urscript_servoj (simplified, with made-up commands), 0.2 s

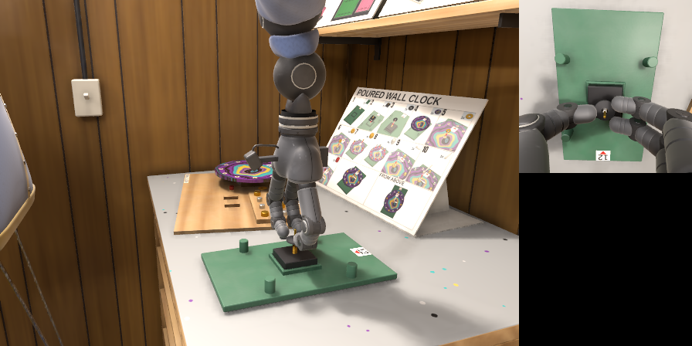R joints 119 45 -122 125 -70 10 77, 623 -238 54, 0 1 -100, 1 100 1, 17, tips 0 -23 158, 15 17 160, -15 16 160. Torso joints 557. Camera 385 -804 337, 29 92 -27, 95 -30 0
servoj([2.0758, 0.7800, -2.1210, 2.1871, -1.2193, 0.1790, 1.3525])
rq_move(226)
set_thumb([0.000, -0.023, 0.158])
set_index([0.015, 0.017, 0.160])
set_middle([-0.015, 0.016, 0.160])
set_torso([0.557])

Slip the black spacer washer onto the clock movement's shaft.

servoj([2.0721, 0.7805, -2.1219, 2.1871, -1.2179, 0.1749, 1.3520])
rq_move(251)
set_thumb([0.000, -0.021, 0.157])
set_index([0.015, 0.014, 0.159])
set_middle([-0.015, 0.014, 0.159])
